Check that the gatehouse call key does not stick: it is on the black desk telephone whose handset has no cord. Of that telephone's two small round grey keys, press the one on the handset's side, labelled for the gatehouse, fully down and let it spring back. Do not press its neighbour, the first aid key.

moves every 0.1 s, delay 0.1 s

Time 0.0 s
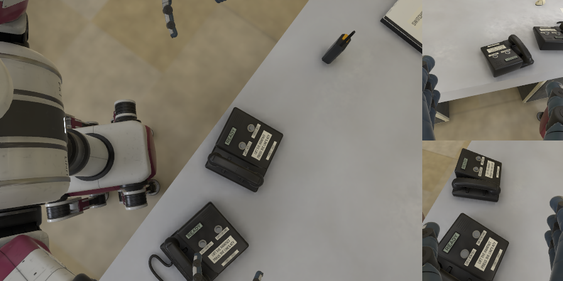C582 R507677193533563570594484469126t500425645i523574647m500574647r477574647e462585204 L490664350554552434421503439126t500576645i523426647m500426647r477426647e436577337

hold
Lt500492504i500504502m500504502r500504502
Lt500462511i500514506m500514506r500514506
Lt500429507i500537510m500537510r500537510
Lt500404490i500558507m500558507r500558507
Lt500413476i500546504m500546504r500546504
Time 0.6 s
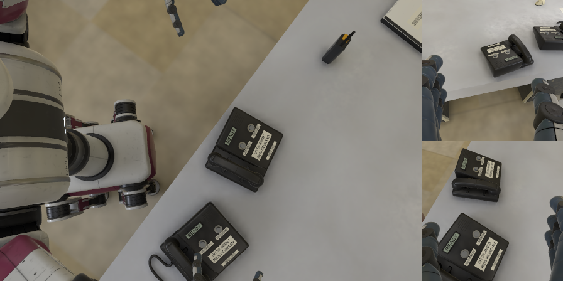C582 R507677193533563570594484469126t500425645i523574647m500574647r477574647e462585204 L490664350554552434421503439091t500548654i523439652m500439652r477439652e436577337

R500500500 Li500527500m500527500r500527500
Lt500475486
Lt500491494i500509498m500517498r500509498
Lt500496496i500511490m500525490r500511490
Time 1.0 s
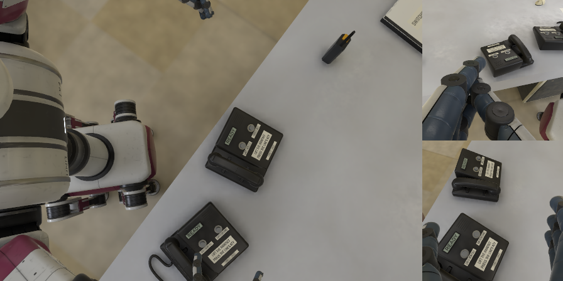C582 R507677193533563570594484469126t500425645i523574647m500574647r477574647e462585204 L490664350554552434421503439000t500479643i523483656m500468658r477483656e436577337

Lt500509500i500509474m500525473r500509474
Lt500517500i500503459m500517456r500503459
Lt500517500i500492463m500513458r500492463
Lt500516503m500518465
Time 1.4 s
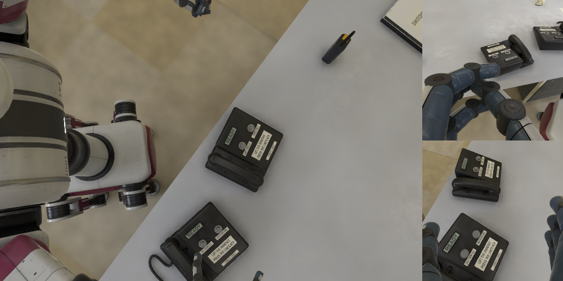C582 R507677193533563570594484469126t500425645i523574647m500574647r477574647e462585204 L489664350554552434421503439000t500483641i523499631m500472645r477499631e436577337

Lt500509501m500504485
Lt500506501m500499495
Lt500502499m500499498
L503504494501499501500t500502501
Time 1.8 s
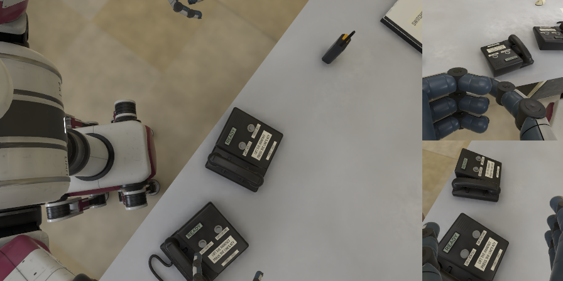C582 R507677193533563570594484469126t500425645i523574647m500574647r477574647e462585204 L489664350554552434421503439000t500499644i523489609m500488610r477489609e436577337

L507511485502498502500
L513520474503496504500
L517526465505495506500m500501499
L518530460506494507500t500499501e502504472
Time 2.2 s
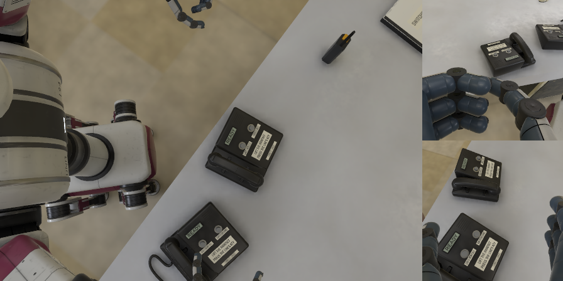C582 R507677193533564570594484469126t500425645i523574647m500574647r477574647e462585204 L492669344554555436423502437000t500501644i523489609m500488609r477489609e438579331

L518531458506494507500e496498487
L518530458506494507500e495496495
L518530458506494507500e498499497
L517530457506493507500e502502499
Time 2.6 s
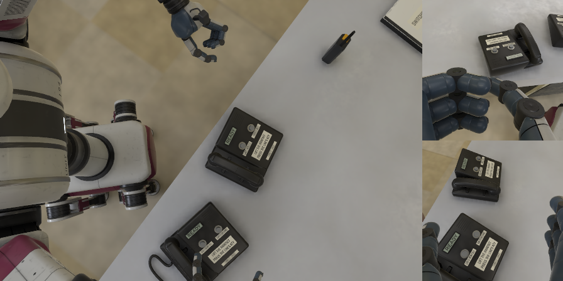C582 R507677193533563570594484469126t500425645i523574647m500574647r477574647e462585204 L500682327552566446428500431000t500500645i523489609m500488608r477489609e439580323

L517530457506493507500e506505501
L516529457506493507500e510509502
L516530457506494507500e514513502
L516530456506494507500e517517501
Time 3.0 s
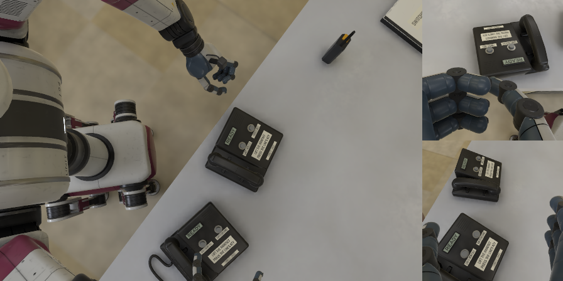C582 R507677193533563570594484469126t500425645i523574647m500574647r477574647e462585204 L507696309549576457435499424000t500500645i523489609m500488608r477489609e441582323

L515529456506493508500e519521497
L513526459506493507500e518523490
L512523463506494506500e516523486
L510520469504496505500
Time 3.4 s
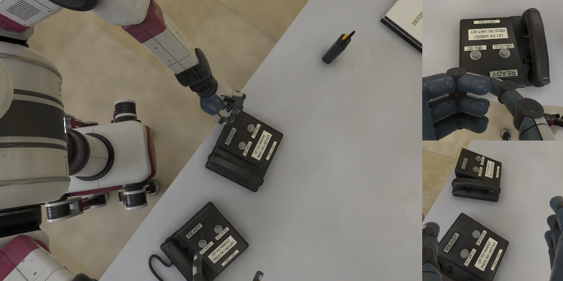C582 R507677193533563570594484469126t500425645i523574647m500574647r477574647e462585205 L513708291544584468443499418000t500500645i523489609m500488608r477489609e449591322

L508514476503497504500
L504509486502498502500
hold
L500500498
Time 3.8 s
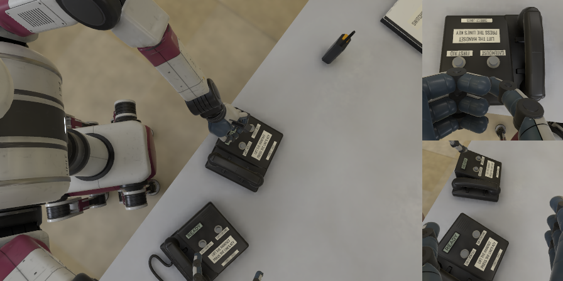C582 R507677193533564570594484469126t500425645i523574647m500574647r477574647e462585205 L517715280540588475447500415000t500500645i523489609m500488608r477489609e455599320

L500499500
hold
hold
Le502501506
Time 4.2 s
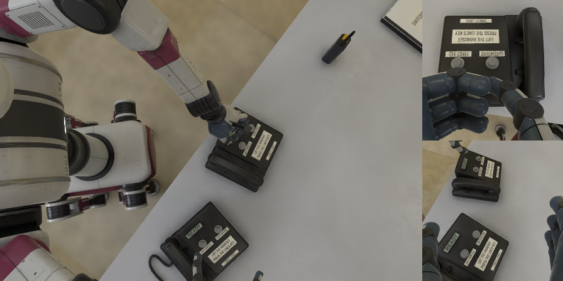C582 R507677193533563570594484469126t500425645i523574647m500574647r477574647e462585204 L517715280540588475447500415000t500500645i523489609m500488608r477489609e454599319

Le504503512
Le505504517
L500501500e507507522
Le509512532
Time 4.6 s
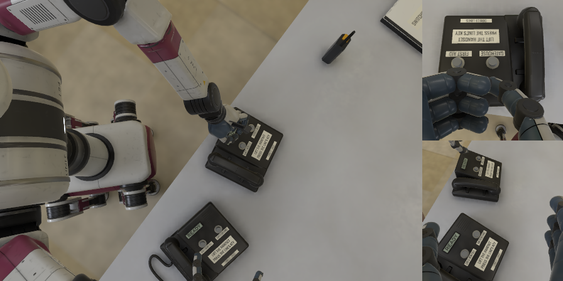C582 R507677193533563570594484469126t500425645i523574647m500574647r477574647e462585204 L517715280540588475447500415000t500500645i523489609m500488608r477489609e456600323

L500500500e510517539
L503503499e510520532
L510507494e510522514
L515515490
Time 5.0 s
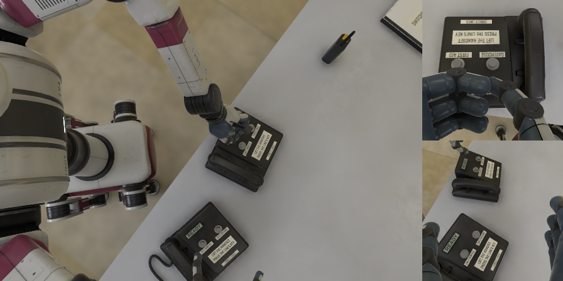C582 R507677193533563570594484469126t500425645i523574647m500574647r477574647e462585204 L517716280540588475447500415000t500500645i523489609m500488608r477489609e459606337

L519519488
L516522489
L512522492
L508519495
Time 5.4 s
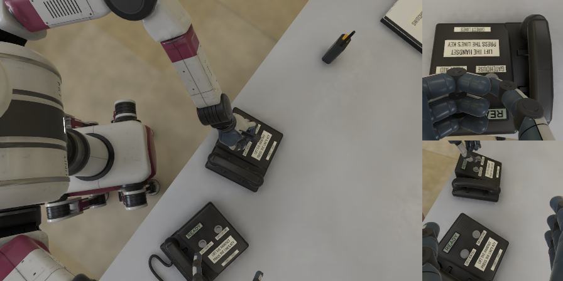C582 R507677193533563570594484469126t500425645i523574647m500574647r477574647e462585204 L524724275540588475447500415000t500500645i523489609m500488608r477489609e464617334

L503515497
L501511500
L499509501
L499507501
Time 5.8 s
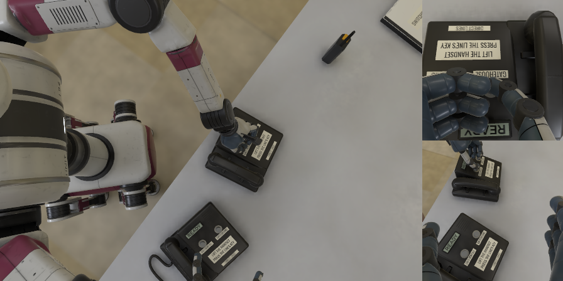C582 R507677193533563570594484469126t500425645i523574647m500574647r477574647e462585204 L526731274540588475447500415000t500500645i523489609m500488608r477489609e466622331

L499505500
L499504500
Lt500501500
hold
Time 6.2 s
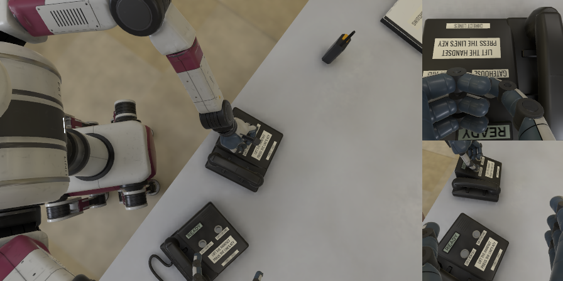C582 R507677193533563570594484469126t500425645i523574647m500574647r477574647e462585204 L525732274540588475447500415000t500499645i523489609m500488608r477489609e466623330

hold
L500496501
L499488501
L496477503t500502501e496484511
L492468505t500501500
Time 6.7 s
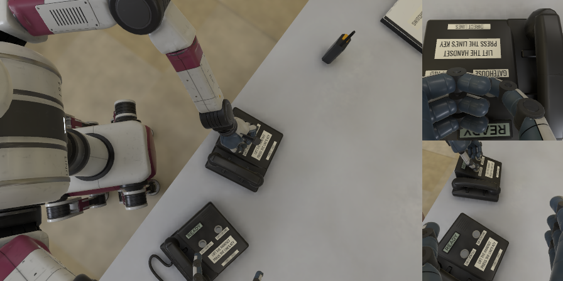C582 R507677193533563570594484469126t500425645i523574647m500574647r477574647e462585204 L525730274540588475447500415000t500500645i523489609m500488608r477489609e465622331

L487461509
L482459511
L479463512t500499500
L481469511e484472518
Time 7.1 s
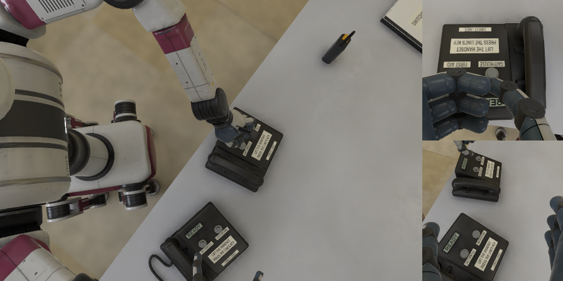C582 R507677193533563570594484469126t500425645i523574647m500574647r477574647e462585205 L520715278541588475447500415000t500501645i523489609m500488608r477489609e460608337

L485477509e487481517
L489484507
L494492503
L498497501
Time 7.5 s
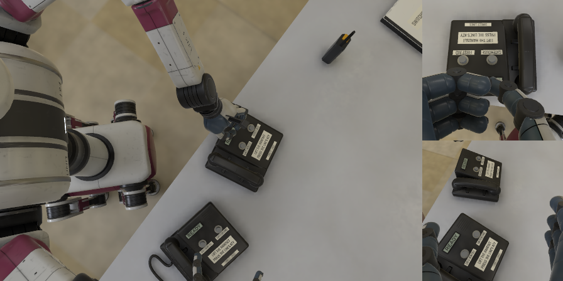C582 R507677193533563570594484470126t500425645i523574647m500574647r477574647e462585204 L513704282540588475447500415000t500500645i523489609m500488608r477489609e455599343

hold
hold
Lt500501500
Lt500511504i500497511m500497511r500497511
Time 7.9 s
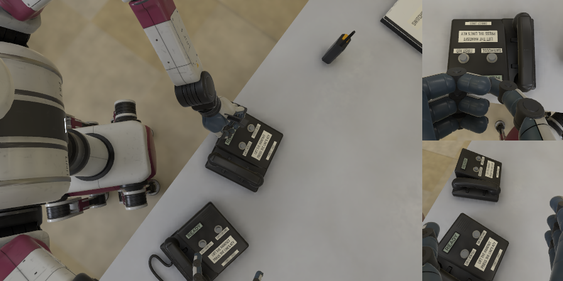C582 R507677193533563570594484469126t500425645i523574647m500574647r477574647e462585205 L513703282540588475447500415000t500500645i523489609m500488608r477489609e454598343

Lt500535508i500480530m500481531r500480530
Lt500557505i500454537m500454538r500454537
Lt500565497i500444526m500445526r500444526
Lt500548493i500460509m500460509r500460509
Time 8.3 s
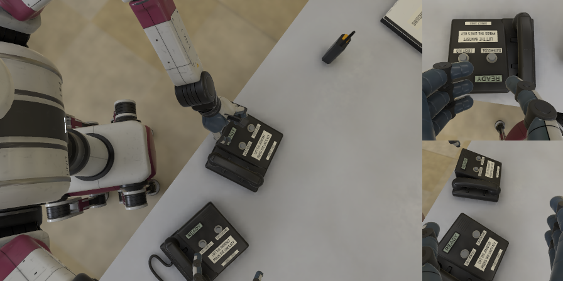C582 R507677193533563570594484469126t500425645i523574647m500574647r477574647e462585205 L513703282540588475447500415060t500536653i523459644m500459645r477459644e454598343

Lt500529492
Li500492498m500492498r500492498
hold
Lm500496499
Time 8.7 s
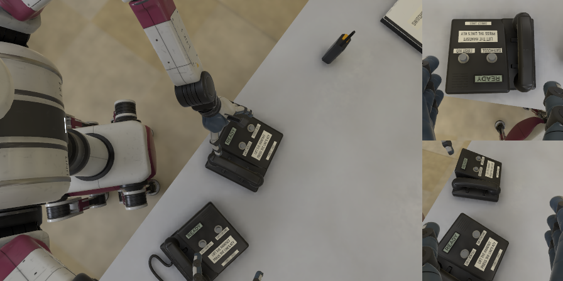C582 R507677193533563570594484469126t500425645i523574647m500574647r477574647e462585205 L513703282540588475447500415126t500574646i523429647m500429647r477429647e454598343

hold
hold
hold
Lt500501500
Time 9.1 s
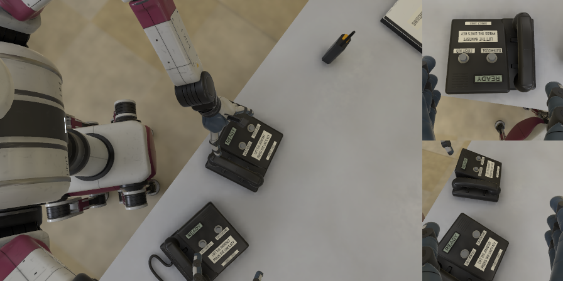C582 R507677193533563570594484469126t500425645i523574647m500574647r477574647e462585205 L513703282540588475447500415126t500575645i523427647m500426647r477427647e454598343

hold
hold
hold
hold
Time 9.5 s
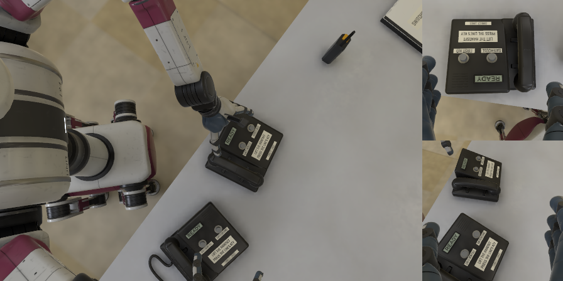C582 R507677193533563570594484469126t500425645i523574647m500574647r477574647e462585205 L513703282540588475447500415126t500576645i523427647m500426647r477427647e454598343

done
